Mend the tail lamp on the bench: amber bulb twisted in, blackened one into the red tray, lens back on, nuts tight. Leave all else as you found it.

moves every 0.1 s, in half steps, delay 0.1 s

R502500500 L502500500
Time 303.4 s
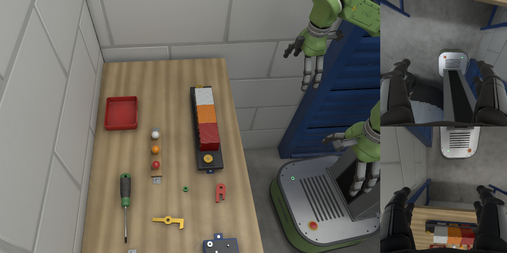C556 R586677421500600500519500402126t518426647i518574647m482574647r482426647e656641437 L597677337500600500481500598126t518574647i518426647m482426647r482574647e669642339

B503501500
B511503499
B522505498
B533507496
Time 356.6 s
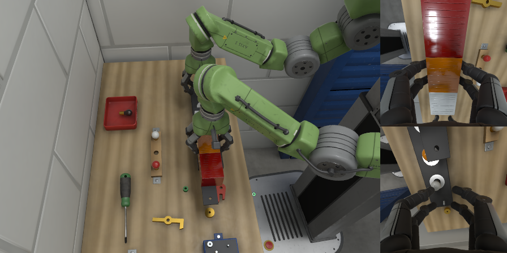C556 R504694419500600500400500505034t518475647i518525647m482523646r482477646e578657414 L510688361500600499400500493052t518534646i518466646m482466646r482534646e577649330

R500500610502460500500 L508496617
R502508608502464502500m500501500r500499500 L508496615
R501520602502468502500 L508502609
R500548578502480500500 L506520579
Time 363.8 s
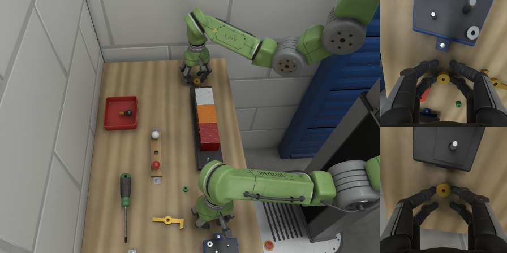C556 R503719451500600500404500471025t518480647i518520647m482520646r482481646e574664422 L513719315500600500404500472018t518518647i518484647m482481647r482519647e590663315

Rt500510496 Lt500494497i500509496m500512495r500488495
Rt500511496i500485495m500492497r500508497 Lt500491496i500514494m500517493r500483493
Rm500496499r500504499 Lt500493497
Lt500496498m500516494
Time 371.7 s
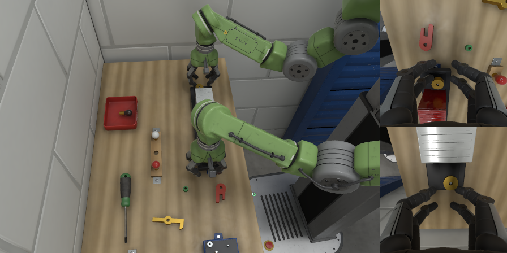C556 R508708439500600499400500493032t519479647i518526647m482521646r482479646e580664418 L510708349500600500400500493028t518522647i518478647m482474647r482522647e582659325

R466498469i500499500m500501500r500499500 L538500527m500501500
R488498449i500502501 L519500547m500498501
R510498441 L498500556r500493498
R529500454t502513497 L475502542m500498500r500484497
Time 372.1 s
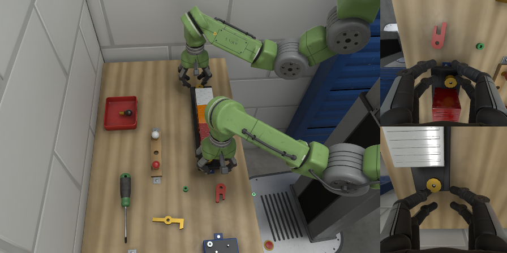C556 R502708436501600501400501492038t516467649i518520646m482521646r482479646e574663418 L516708353499600499400499492028t518522647i518478647m482480646r482536649e587660325

R541498481t501513497i500501500 L459500513r500483497
R550500504t501506499 L453498491r500494499
R540498529t500500501 L466498469r500500501
R519498549t500497501 L487498451r500503501
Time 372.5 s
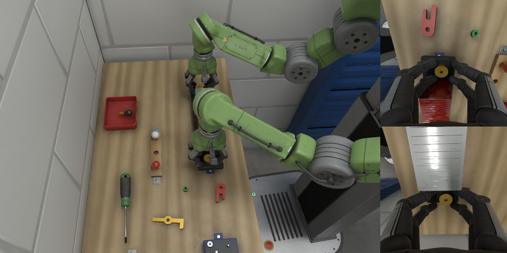C556 R509708430500600500400500493025t519481646i518522647m482522646r482478646e582664416 L509708358501600499400501493028t518522647i518478647m482478646r482519646e579658329

R494498558 L510498443m500505499
R475502542i500484497 L529498454m500515498
R461500513i500484497 L543498483m500515497
R454498493i500493498 L550500506m500506499
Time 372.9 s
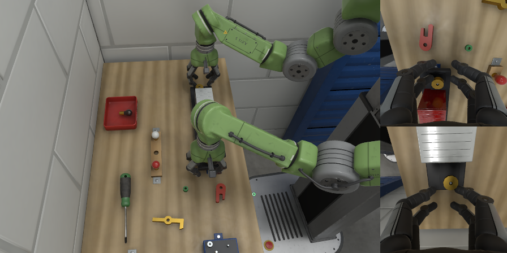C556 R508708439500600499400500493032t519478647i518526647m482522646r482478646e580664418 L510708349500600500400500493028t518522647i518478647m482475647r482521647e582659325

R464498471i500499500 L538500527m500501500
R486498449i500502501 L519500549m500498501
R510498441t501505499i500503501 L498502558
R529498454t502514497 L477504540m500498500r500484497
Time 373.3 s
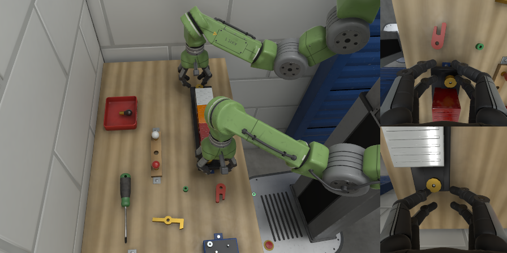C556 R502708436501600501400501492038t517466649i518520646m482522646r482478646e574663418 L516708353499600499400499492028t518522647i518478647m482480646r482535649e587660325

R541498483t501513497 L459502513r500484496
R550500504t500505499 L453498491m500499500r500494498
R540500527t500500501 L466498469r500501500
R519498547t500497501 L488498449
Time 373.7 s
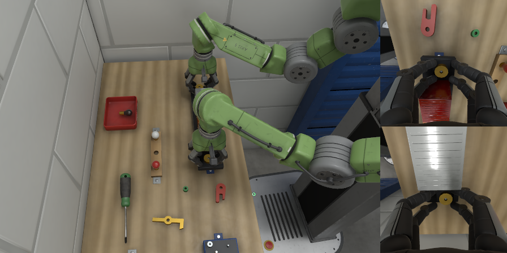C556 R509708431500600500400500493025t519481646i518522647m482522646r482478646e582665416 L509708358501600499400501493028t518522647i518478647m482478646r482519645e579658329

R496498558 L510498443m500505499
R475502542i500484497 L529498456m500515498
R459500515i500484497 L543498485m500514497
R452498493i500492498 L550500506m500506499
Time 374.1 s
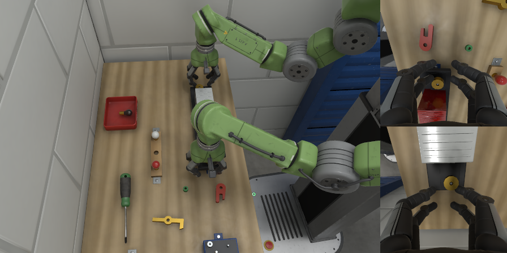C556 R508708439500600499400500493032t519478647i518526647m482522646r482478646e580664418 L510708349500600500400500493028t518522647i518478647m482475647r482522646e582659325

R466498469i500499500 L538500527m500501500
R488498449i500502501 L519500547m500498500
R510498441t501505499i500503501 L498500556m500498500r500493499
R529498456t502514497e535500486 L477502540m500498500r500484498e481498515
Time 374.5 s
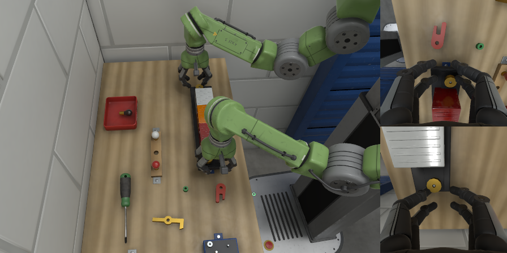C556 R502708436501600501400501493037t517466648i518520646m482522646r482478646e574663418 L516708353499600499400499492028t518522647i518478647m482480646r482535648e587660325

R541498483t501513497 L459502513r500484497e459490517
R550498504t500505499 L452500493r500493499e457488509
R540500527t500499500 L466498471r500499500e474492496
R520500550t500497501e512502501 L487498451r500503501e497498484
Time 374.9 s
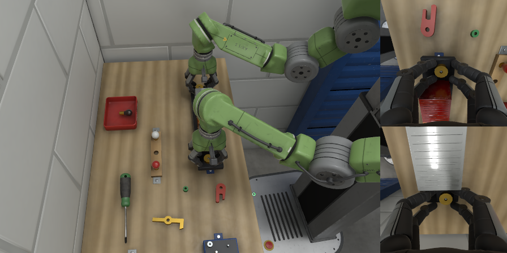C556 R509708431500600500400500493025t519481646i518522647m482522646r482478646e582664416 L509708358501600499400501493028t518522647i518478647m482478646r482519646e579658329

R494500558 L508498442
R475502542i500484497 L529498454m500514498
R459500513i500484497 L543498483m500515498
R452498493i500493498 L550500506m500506499
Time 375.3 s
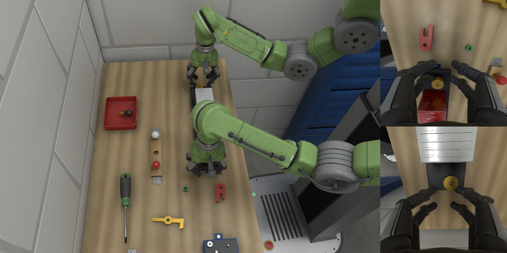C556 R508709439500600500400500493032t519478646i518526647m482522646r482478646e580663418 L510708349500600500400500493028t518522647i518478647m482474647r482521647e582659325

R466498469i500499500 L538500527m500501500
R488498449i500502501 L519500547m500498500
R510498441 L498500556
R529498454t502514497 L477504542r500484497
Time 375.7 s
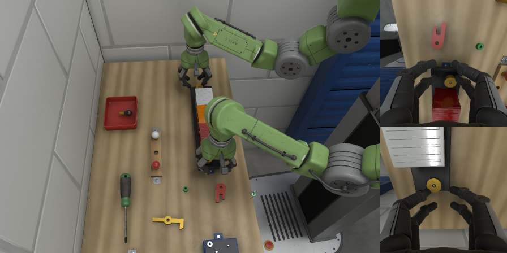C556 R502708436501600501400501493038t517466648i518520646m482522646r482478646e575663418 L516708353499600499400499492028t518522647i518478647m482480646r482535649e587660325

R532498478t501513497i500501500 L468502520r500484496
R521498491t500505499 Lr500493498
Rt499499500 Lr500500501
Rt499497501 Lr500503501
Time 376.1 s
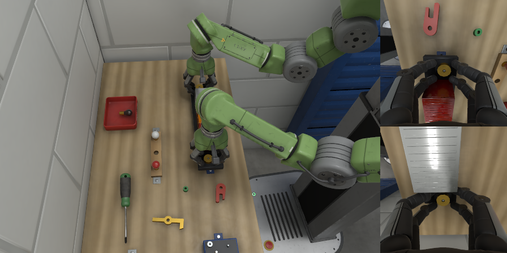C556 R506708429500600500400500493025t519481646i518521647m482522646r482478646e580664416 L511708359500600499400500493028t518522647i518478647m482478646r482519645e581659329

hold
hold
R522500508e514512499 L481498491e482508501
R537500521 L466498477e472504500
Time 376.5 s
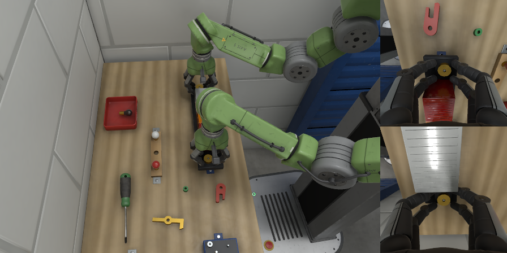C556 R507708429500600500400500493027t518478646i518522647m482522646r482478646e580664416 L512708359500600500400500493028t518522647i518478647m482478646r482522646e581659328

R529500540 L477498458e485502491
R506496555 L498496444e505502480
R484500551i500488498 L520500445m500510498e528508478
R466500528i500482497 L538500469m500516497
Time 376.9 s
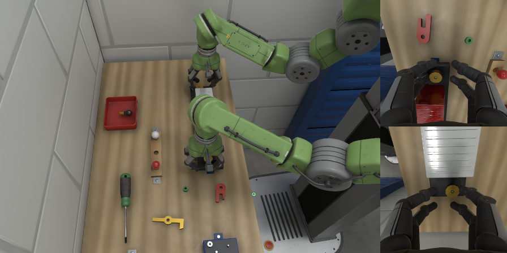C556 R510708436500600500400500493042t518478646i518536649m482522646r482478646e583665417 L508708352501600500400501493028t518522647i518478647m482465648r482522646e579660327

R456500501i500486497 L548500495m500512498
R455498483i500497499 L547500515m500503500
R475498460i500502500 L527498538m500499501
R498496444i500504501 L508500555
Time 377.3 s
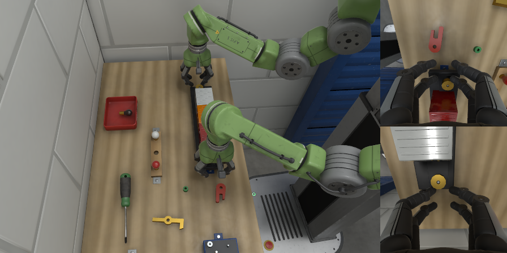C556 R502709439501600500400501493026t518477647i518518646m482522646r482478646e575663419 L515708350500600499400500493028t518522647i518478647m482481646r482524647e587662324

R522498443t502509498 L486502553r500489498
R536498467t502515497 L468502530m500499500r500483497
R546498495t501510497 L456500501m500499500r500488498
R547500515t500502500 L457498481r500497500
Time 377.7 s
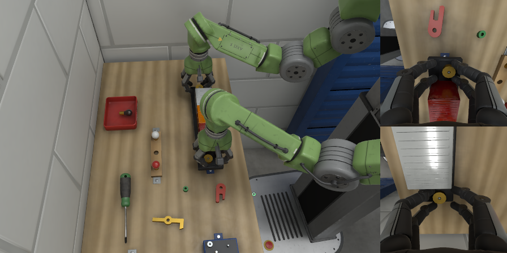C556 R505708430500600500400500493028t518478646i518522646m482522646r482478646e579664416 L513708359500600499400500493028t518522647i518478647m482479647r482523647e582661328

R529500538t500498501 L477498458r500502501
R508500555 L498498444
R484500553i500489498 L520498447m500510498
R466502530t500499500i500482497 L536500471m500516497r500501500
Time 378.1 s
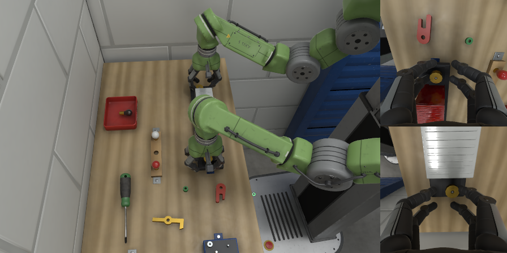C556 R510708436499600499400499493041t518479646i518536649m482522646r482478646e583665416 L508708352501600500400501493028t518522647i518478647m482466649r482521647e579660327

R454498503i500486497 L546500495m500511498
R457498481i500496499 L547500515m500502500
R475498458i500501500 L529498538
R498498444i500503501 L508500555m500497500
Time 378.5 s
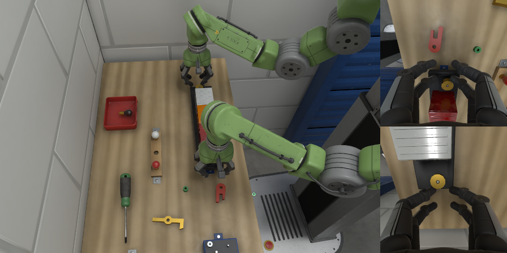C556 R502709439501600500400501493026t518477647i518518645m482522646r482478646e575663419 L515708350500600499400500493028t518522647i518478647m482481646r482524647e587662324

R522498443t502509498i500503501 L486502551m500498500r500488498
R536498467t502515497 L468502528r500483497
R547498493t501511498 L456500501r500488497
R547498515t500502500 L457498481r500498499
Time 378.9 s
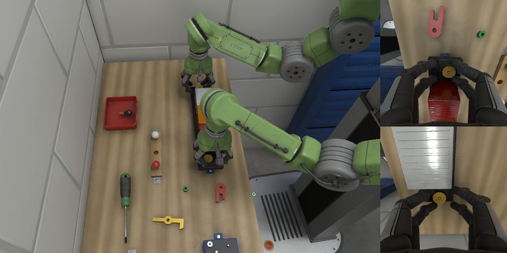C556 R505708430500600500400500493028t518478646i518521646m482522646r482478646e579664416 L513709359500600499400500493028t518522647i518478647m482478646r482523647e582661328

R529498538t500498501 L477498460r500502500
R508500555 L498498446r500503501
R484502553i500489498 L520498445m500510498
R466502530i500483497 L536498469m500516498
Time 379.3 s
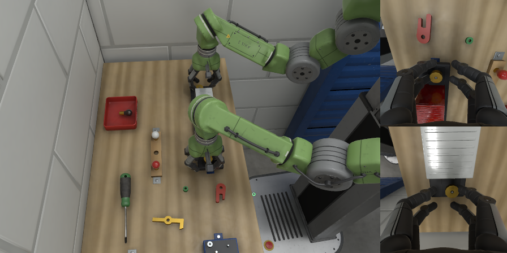C556 R510708436499600500400499493040t519479646i518536649m482522646r482478646e583665416 L508708352501600500400501493028t518522647i518478647m482466648r482521646e579660327

R454498503i500486497 L546498495m500511498
R457498481i500497499 L547500515m500502500
R477498458i500501500 L529500538
R500498444i500503501 L510500555m500497500
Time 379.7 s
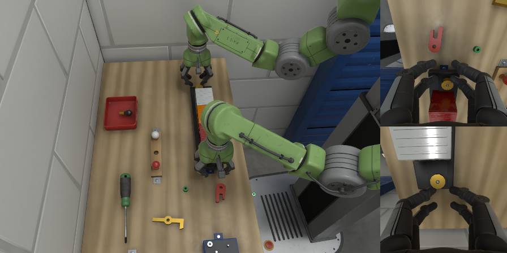C556 R502709439501600500400501493026t518476647i518519646m482522646r482478646e574664419 L515708350500600499400500493028t518522647i518478647m482481646r482524647e587662324

R522500443 L486502551m500498500r500488498
R534498466t502514497 L466504528r500483497
R547498493t500510497 L454500501r500487497
R547498515t500502499i500501500 L457498481r500497499
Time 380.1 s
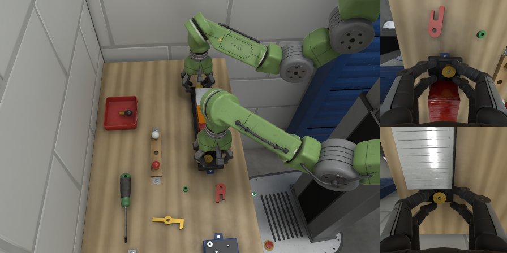C556 R505709430500600500400500493028t519477647i518521646m482522646r482478646e579665416 L513709359500600499400500493028t518522647i518478647m482478646r482523647e582661328

R529498538t500498500 L477498458r500502500
R508498555t500497501 L500498444r500503501
R484500553i500489498 L520500445m500510498r500503501
R466502530i500482497 L536498469m500516498
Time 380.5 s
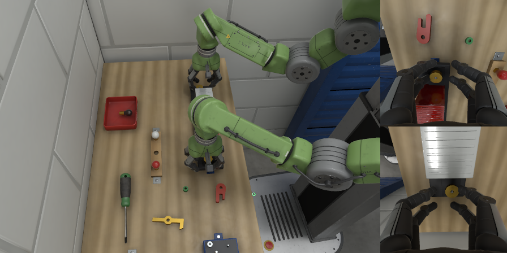C556 R510708436500600499400500493041t519479646i518536649m482522646r482478646e583665416 L508708352501600500400501493028t518522647i518478647m482466648r482521646e579660327

R454500503i500488497 L548498495m500511498
R457498483i500497499 L547500515m500503500
R477498458i500502500 L529500540m500499500
R498498444i500503501 L508500557m500497501
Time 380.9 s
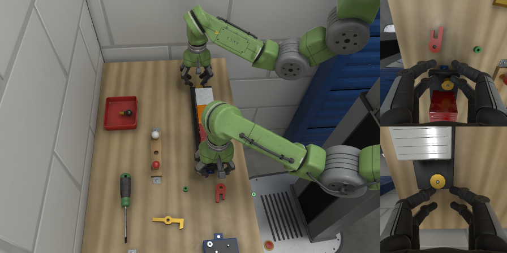C556 R502709439501600500400501493027t518476647i518519645m482522646r482478646e574664419 L515708350500600499400500493028t518522647i518478647m482481646r482524647e587662324

R522500443t501508498 L486502555r500489498
R536496467t502515497 L468502530r500482497
R547498493t501509498 L456500501r500489498
R547498515t500501500 L457498481r500498500
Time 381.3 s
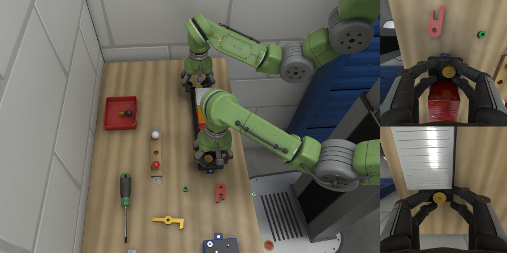C556 R505709430500600500400500493028t518478646i518522646m482522646r482478646e579665416 L513709359500600499400500493028t518522647i518478647m482478647r482523647e582661328

R529500538t500498501 L477498458r500502501
R508498555i500498500 L498498444
R484500553i500489498 L520500445m500509498
R466500532i500481497 L534498466m500516497r500501500
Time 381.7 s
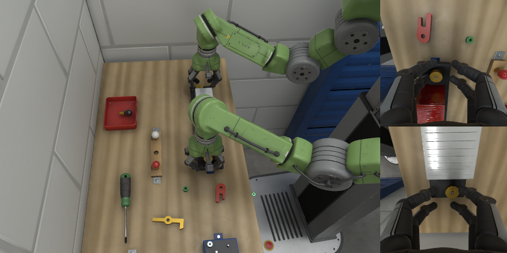C556 R510708436500600499400500492042t519479646i518537649m482522646r482478646e583665416 L508709352501600500400501493028t518522647i518478647m482465649r482521647e579660327

R456500503i500486497 L529498486m500511497
R457498483i500497499 Lm500503499
R475498458i500502500 Lm500499500
R496498444i500504501
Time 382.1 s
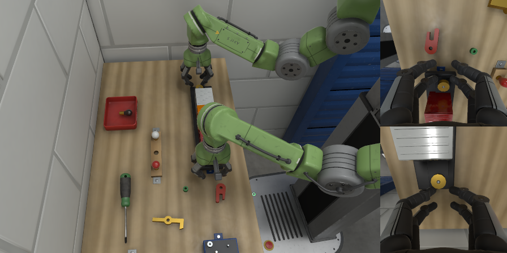C556 R503709439501600500400501493025t518477647i518518646m482522646r482478646e575664419 L512709348500600500400500493028t518522647i518478647m482481646r482522647e584661324

R522500441 Lm500498501
R542500447t503510498
R546494479t502512497
R545498511t501503499
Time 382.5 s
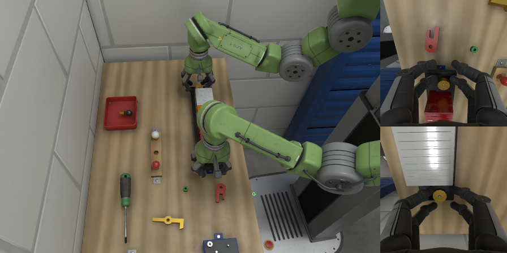C556 R505709431500600500400500492029t518476647i518522646m482522646r482478646e579665416 L512709349500600499400500493028t518522647i518478647m482478647r482522647e584661324

R531500544t500499500
R510502561
R482502559i500494499
R465502540i500485497
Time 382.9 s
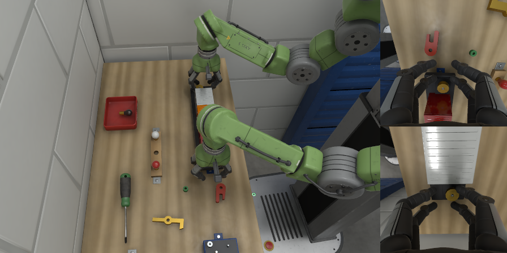C556 R510708434500600499400500492040t518479646i518535649m482522647r482478646e583665416 L512709347500600500400500493028t518522647i518478647m482478647r482522647e584661324

R464500503i500488498
R472498478i500497499
R486496467i500500501
R502496472
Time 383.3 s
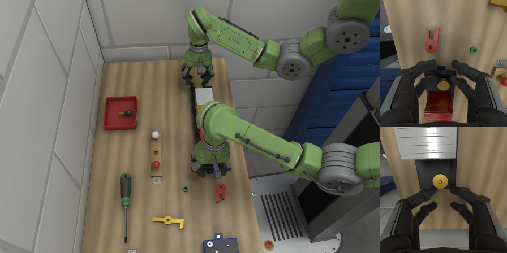C556 R504709439501600500400500493026t518479646i518520646m482522647r482478646e576664418 L512709349500600499400500493028t518522647i518478647m482478647r482522647e584661324

R516498479i500502500
R523500484i500501500
R517496493t502504499
R508498499
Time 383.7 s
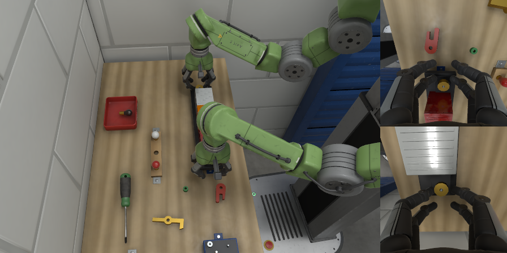C556 R505709435500600500400500493029t518477647i518522646m482522647r482478646e578665417 L512709348500600500400500493028t518522647i518478647m482478647r482522647e584661324

hold
Rt500499500
hold
hold
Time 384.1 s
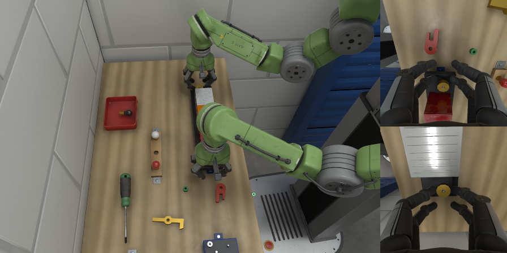C556 R506709435500600500400500493027t519479646i518522647m482522647r482478646e579665417 L512709348500600500400500493028t518522647i518478647m482478647r482522647e584661324

hold
L502498500
hold
L502500500
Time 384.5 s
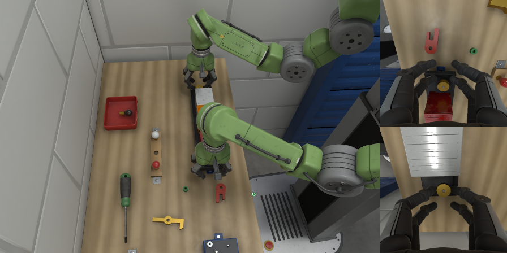C556 R506709435500600500400500493028t519478646i518522647m482522647r482478646e579665417 L512708348500600500400500493028t518522647i518478647m482478647r482522647e584661324

hold
hold
L522498508
L537498519
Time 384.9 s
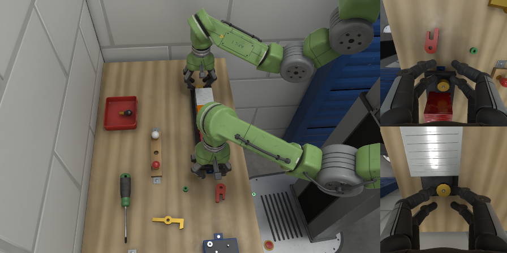C556 R506709435500600500400500493029t519478646i518522647m482522647r482478646e579665417 L512709349500600500400500493028t518522647i518478647m482478647r482522647e584661324

L529498540
L510500557
L486500553r500489498
L470500532r500482497
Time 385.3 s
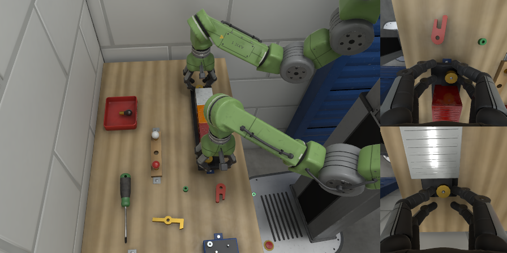C556 R506709434500600500400500493029t519478646i518522647m482522647r482478646e579665417 L516709356500600500400500492028t518522647i518478647m482478647r482534649e586662326

L464500501r500487497
L470498474r500497499
L480500442r500502500
L495498429
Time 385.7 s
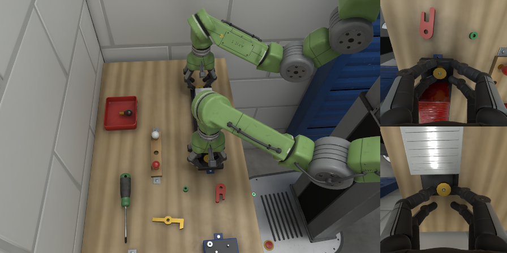C556 R506709435500600500400500493029t519478646i518522647m482522647r482478646e579665417 L509709356501600500400501493028t518522647i518478647m482475647r482519646e580660328

L523500460
L547498509m500510498
L542500533m500503499
L514498529
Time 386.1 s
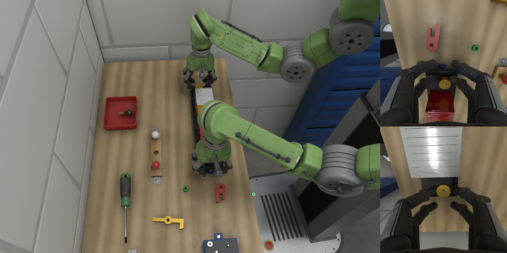C556 R506709434500600500400500493029t519478646i518522647m482522647r482478646e579665417 L514709351500600500400500493028t518522647i518478647m482478647r482524647e584661325

L493500518m500499500
L485500509r500492499
L488498501r500491499
hold
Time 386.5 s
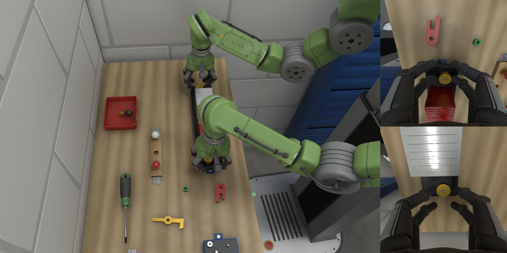C556 R506709435500600500400500493029t519478646i518522647m482522647r482478646e579665417 L512709354500600499400500493028t518522647i518478647m482478646r482523647e583661326

Lr500499500
Lr500501500
hold
Lr500501500
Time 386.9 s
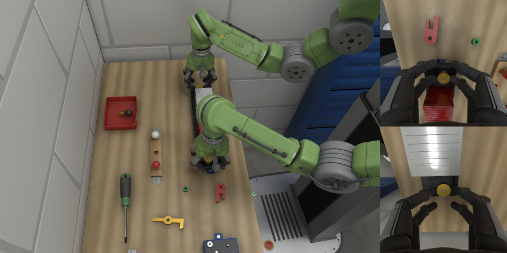C556 R506709435500600500400500493029t519478646i518522647m482522647r482478646e579665417 L512708354500600500400500493028t518522647i518478647m482478646r482521647e582661326

Rt500505500i500495500m500495500r500504500 L502500500t500495500i500505500m500505500r500495500
R502502500t500509500 L502502500
Rt500504500i500495500m500495500r500504500 L502502498t500495500i500505500m500505500r500495500
Rt500499500i500500499m500495500r500504500 L502502498t500495500i500505500m500499500r500500499
R502500498i500500499m500495500r500504500 Lt500499500i500501500m500502499r500497499
